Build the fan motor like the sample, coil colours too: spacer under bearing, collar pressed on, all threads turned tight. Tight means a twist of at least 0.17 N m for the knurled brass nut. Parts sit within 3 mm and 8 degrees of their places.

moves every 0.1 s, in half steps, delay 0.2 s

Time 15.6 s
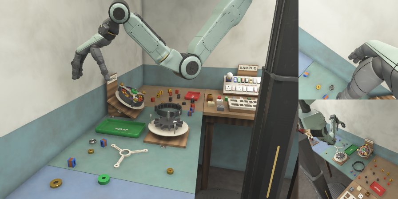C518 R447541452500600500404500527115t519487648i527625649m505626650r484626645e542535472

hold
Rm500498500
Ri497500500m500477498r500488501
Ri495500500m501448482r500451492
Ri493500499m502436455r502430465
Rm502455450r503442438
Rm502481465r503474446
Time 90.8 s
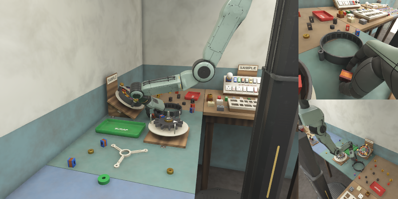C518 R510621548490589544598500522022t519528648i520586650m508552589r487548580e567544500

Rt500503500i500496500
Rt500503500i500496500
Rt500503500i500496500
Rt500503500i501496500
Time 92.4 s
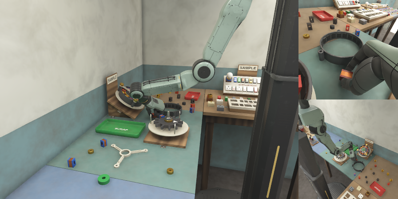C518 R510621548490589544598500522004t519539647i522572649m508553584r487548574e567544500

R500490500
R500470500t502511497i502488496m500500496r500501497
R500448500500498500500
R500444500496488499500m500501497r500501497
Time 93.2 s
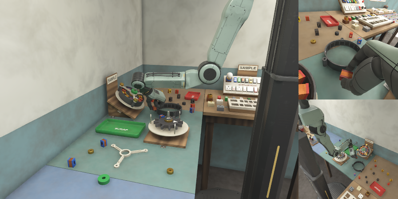C518 R510607547485592537593500537005t519539647i521572649m508554577r487550568e576547498

R499478502489466494500
R496480502490466493500
R497480500490466493500
R497480500492466491500
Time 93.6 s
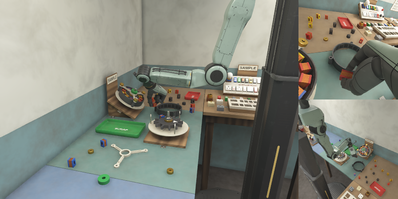C518 R509602547482595524580500560005t519539647i521572649m508554576r487551567e582549498

R497480500492466491500
R496478502492466491500
R496480502493466490500
R496480499493466490500
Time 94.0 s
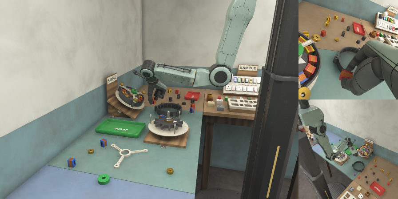C518 R509598547484598513561500579005t519539647i521572649m508554576r487551567e587549497

R496480499493466490500
R494480501496468489500
R494480501497468488500
R496480499497466488500
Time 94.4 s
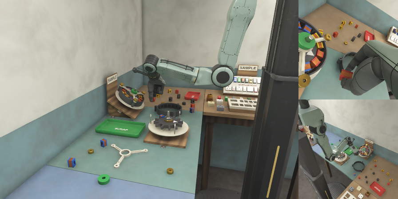C518 R508593547490599504539500592005t519539647i521572649m508554576r487551567e589550497

R496480499497466488500
R496478499499466489500
R496480499499466489500
R496480499499468489500
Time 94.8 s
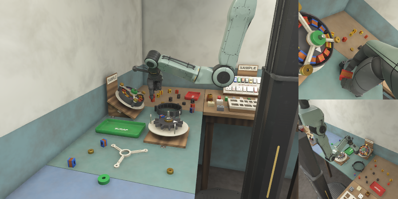C518 R507589546499600501514500599005t519539647i521572649m508554576r487551567e590550497

R494480498500468487500
R494480498503466487500
R495480496501466488500
R495480496501466488500
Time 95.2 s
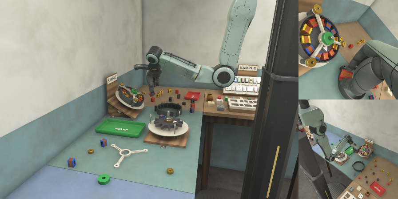C518 R506584546509600502488499599005t519539647i521572649m508554576r487551567e590550497

R495480496504466488500
R495480496504468488500
R495480496504468488500
R495480496506466489500
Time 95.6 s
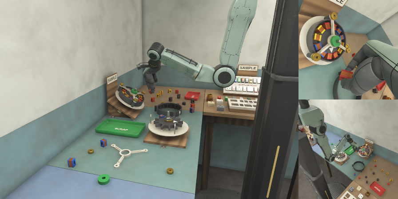C518 R506580545517598507463500593005t519539647i521572649m508554576r487551567e591550497

R496482495506466489500
R496480495507466490500
R495480496507466490500
R496480495507466490500
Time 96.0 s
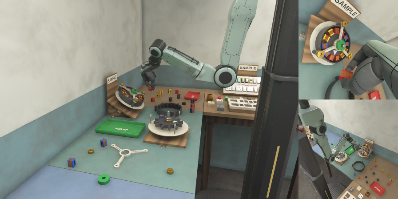C518 R505575545522596517440500580005t519539647i521572649m508554576r487551567e592550497

R498482496509466492500
R498482496510468493500
R499480494510468493500
R499480494510466493500
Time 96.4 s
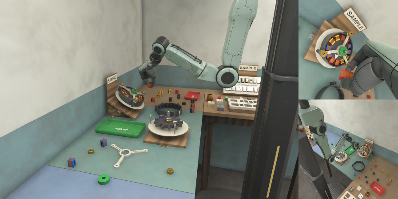C518 R504571545523593530421500561005t519539647i521572649m508554576r487551567e595550496

R498482496510466493500
R498482496512466494500
R499480494511466496500
R501480496511468496500
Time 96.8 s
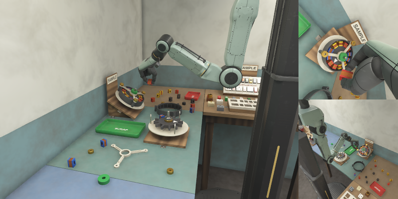C518 R504566544518588544408500539005t519539647i521572649m508554576r487551567e599551495

R501482496512468497500
R501482496513466500500
R501482496513466500500
R500480497513466500500
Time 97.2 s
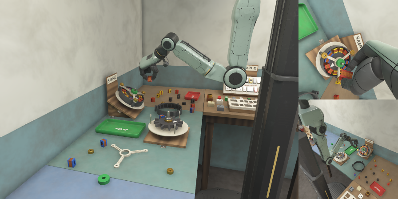C518 R503562543507583555401500514005t519539647i521572649m508554576r487551567e604551494

R501482496513466500500
R501482498512468501500
R501482498512466501500
R501482498513466503500
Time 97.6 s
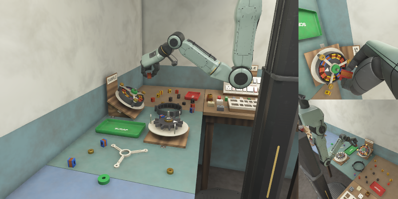C518 R503558543492577563401500488005t519539647i521572649m508554576r487551567e609550492

R502482497512466504500
R504482498512466504500
R503480500512466504500
R501482498511468506500
